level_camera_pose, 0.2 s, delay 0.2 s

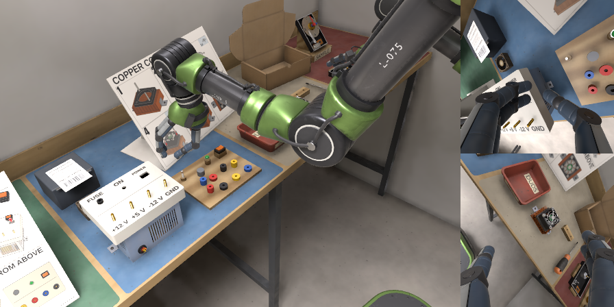R 281 518 923, -44 81 39, -21 -51 83, 126, tips 0 -75 146, 12 74 147, -12 74 147. L -181 552 706, -48 88 -8, 87 48 13, 17, tips 0 18 145, 12 -16 146, -12 -16 146. Base. Camera 703, -4 63 78, 100 7 0
R570630481456581539479449583126t500500500i500500500m500500500 L455638426452588492587548513017t500500500i500500500m500500500 B500500500

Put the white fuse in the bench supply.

L456647436465593490590537525017
